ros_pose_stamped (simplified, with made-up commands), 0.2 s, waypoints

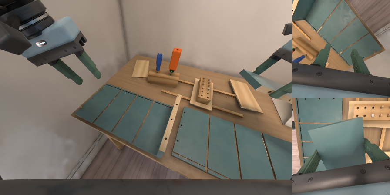R 469 -396 225, -4 29 -96, 98 -17 -9, 99. L 443 167 272, 9 -25 -96, -13 96 -26, 50. Base. Head 0 50. Camera 221 0 446, 64 0 -77, 0 -100 0
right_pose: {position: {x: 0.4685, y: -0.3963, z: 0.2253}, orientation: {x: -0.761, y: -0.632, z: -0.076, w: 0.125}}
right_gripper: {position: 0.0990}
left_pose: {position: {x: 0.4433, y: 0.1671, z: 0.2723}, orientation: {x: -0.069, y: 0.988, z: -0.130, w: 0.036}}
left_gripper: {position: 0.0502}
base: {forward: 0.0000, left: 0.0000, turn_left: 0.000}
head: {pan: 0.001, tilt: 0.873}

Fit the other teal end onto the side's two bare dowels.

right_pose: {position: {x: 0.4636, y: -0.3434, z: 0.2269}, orientation: {x: -0.687, y: -0.700, z: -0.116, w: 0.155}}
right_gripper: {position: 0.0799}
left_pose: {position: {x: 0.4756, y: 0.1449, z: 0.2690}, orientation: {x: -0.085, y: 0.982, z: -0.167, w: 0.022}}
base: {forward: 0.0002, left: 0.0001, turn_left: 0.000}
